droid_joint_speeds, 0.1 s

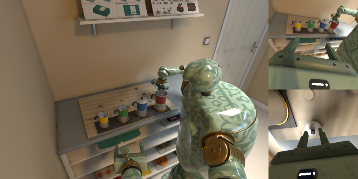R joints 104 123 -100 132 -129 104 120, 221 -500 912, -1 0 -100, 59 -80 -1, 36. L joints 45 76 -29 125 -59 56 -68, 416 177 1090, 16 -94 -31, -99 -17 1, 90. Torso joints 280. Base. Camera 362 589 1637, 7 -84 -53, -100 -8 0

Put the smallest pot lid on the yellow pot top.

[0.00, -0.02, -0.12, -0.02, -0.03, -0.12, 0.06, 0.67, 0.01, -0.01, -0.01, -0.01, -0.01, 0.00, 0.00, 0.18, 0.000, 0.000, 0.000, 0.00]
